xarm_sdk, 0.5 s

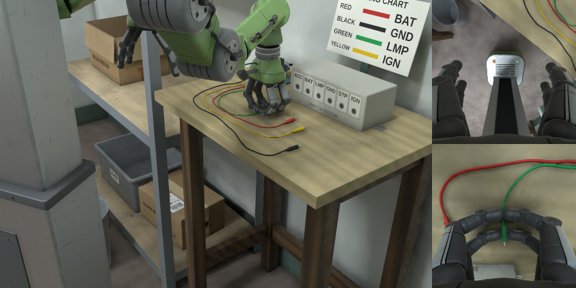R 519 -222 848, 0 0 -100, 48 88 0, 0, tips 18 -8 131, 18 6 131, -18 12 131, -18 -12 130. L 388 25 987, 0 0 -100, 0 -100 0, 126, tips 18 74 147, 18 -74 147, -18 -74 147, -18 74 147. Base. Camera -564 -554 1376, 80 35 -48, 39 -92 -1
right.set_servo_cartesian([519.1, -221.9, 848.0, 179.8, 0.1, 151.3])
right.set_gripper_position(0)
right.move_thumb(18.4, -7.8, 131.3)
right.move_index(18.4, 6.1, 131.4)
right.move_middle(-18.4, 11.8, 130.5)
right.move_ring(-18.4, -12.0, 130.5)
left.set_servo_cartesian([387.9, 24.6, 987.4, -180.0, 0.1, 0.0])
left.set_gripper_position(850)
left.move_thumb(18.4, 74.0, 146.6)
left.move_index(18.4, -74.1, 146.5)
left.move_middle(-18.4, -74.1, 146.5)
left.move_ring(-18.4, 74.1, 146.5)
base.move(0.0, 0.0, 0.0)

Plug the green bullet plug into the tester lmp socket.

right.set_servo_cartesian([517.6, -222.4, 845.8, 180.0, 0.0, 151.3])
right.move_thumb(18.4, 11.4, 115.2)
right.move_index(18.4, -21.6, 106.8)
right.move_middle(-18.4, -16.7, 109.0)
right.move_ring(-18.4, 16.4, 109.0)
left.set_servo_cartesian([388.2, 24.3, 987.3, -179.9, 0.1, 0.0])
base.move(0.1, -0.2, 0.0)
